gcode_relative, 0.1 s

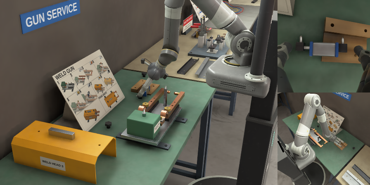R 545 23 56, 55 -8 -83, 14 -97 18, 142, tips 0 -84 175, 30 122 160, 0 81 178, -30 122 159. Base. Camera -301 1595 851, 45 -79 -42, -87 -49 0

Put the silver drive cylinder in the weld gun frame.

G91 G1 X0.5 Y0.5 Z-4.5 A0.0 B-0.4 C0.0 S141.5
